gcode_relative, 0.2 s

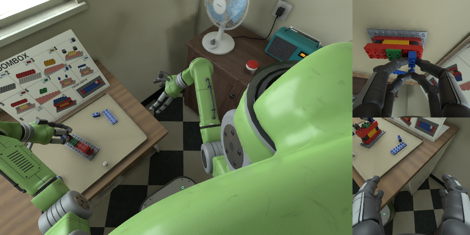R 500 -193 912, 41 57 -71, 81 -58 0, 126, tips 18 -74 146, 18 74 147, -18 74 147, -18 -74 147. L 551 213 900, 22 -35 -91, 86 51 1, 9, tips 18 13 145, 18 -11 146, -18 -4 146, -18 5 146. Base. Camera 87 -34 1534, 39 -25 -89, -54 -84 0

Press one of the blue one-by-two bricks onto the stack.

T2 G91 G1 X-0.4 Y-0.3 Z-1.4 A0.0 B0.0 C0.0 S0.0
